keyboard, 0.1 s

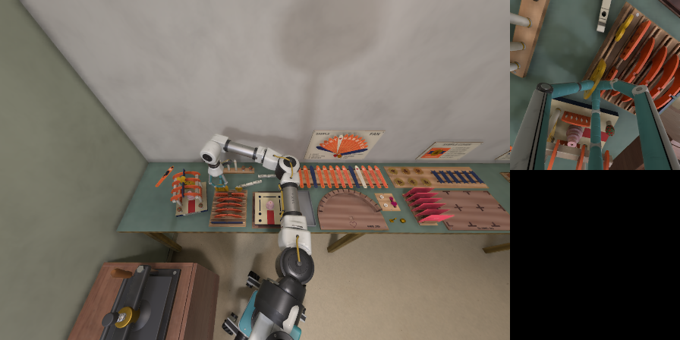R -205 869 532, 0 100 0, -1 0 -100, 0, tips 0 -8 199, 4 4 199, -4 4 199. Base. Head -59 53. Camera 964, 0 80 60, 100 0 0

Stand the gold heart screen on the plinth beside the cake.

> d1 r8 q2 z26
